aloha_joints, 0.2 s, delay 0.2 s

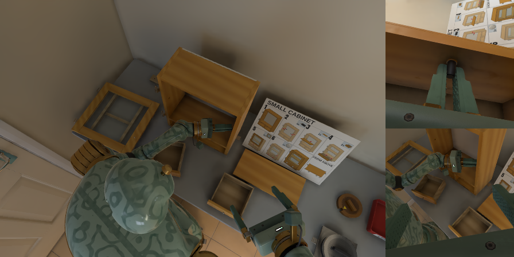R joints 82 78 -12 131 -76 98 -26, 277 -223 551, 37 73 -58, 91 -42 5, 110. L joints 16 7 -20 112 59 -39 66, 531 15 250, 71 -70 1, 2 1 -100, 10. Torso joints 358. Base. Camera 110 -162 1181, 31 28 -91, 67 -74 -1
[0.277, 0.114, -0.357, 1.951, 1.034, -0.686, 1.150, 0.09, 1.438, 1.365, -0.208, 2.280, -1.333, 1.716, -0.455, 1.00, 0.358, 0.000, 0.000, 0.000]

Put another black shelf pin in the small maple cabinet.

[0.294, 0.067, -0.379, 1.917, 0.993, -0.685, 1.149, 0.00, 1.400, 1.393, -0.188, 2.274, -1.312, 1.701, -0.480, 1.00, 0.358, 0.000, 0.000, 0.002]
